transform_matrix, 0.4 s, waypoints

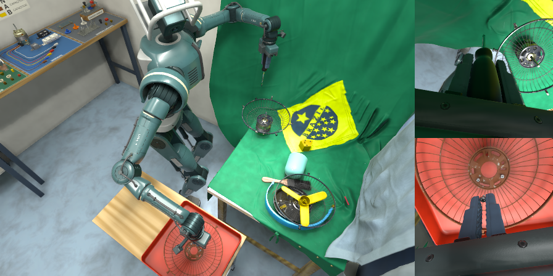R 208 -614 780, -1 -1 -100, -93 37 1, 8. L 448 233 1047, 0 -1 -100, 45 -89 1, 29. Base. Camera 328 -888 1820, -11 61 -78, 99 14 -4
right matrix: -0.369 -0.929 -0.014 0.208 -0.929 0.370 -0.006 -0.614 0.011 0.011 -1.000 0.780; gripper: 0.008
left matrix: 0.893 0.451 0.001 0.448 0.451 -0.893 -0.010 0.233 -0.004 0.009 -1.000 1.047; gripper: 0.029
base: 0.000 0.000 0.000

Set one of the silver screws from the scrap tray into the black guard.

right matrix: -0.179 -0.984 -0.010 0.297 -0.984 0.179 -0.005 -0.501 0.007 0.009 -1.000 0.830; gripper: 0.007
left gripper: 0.000
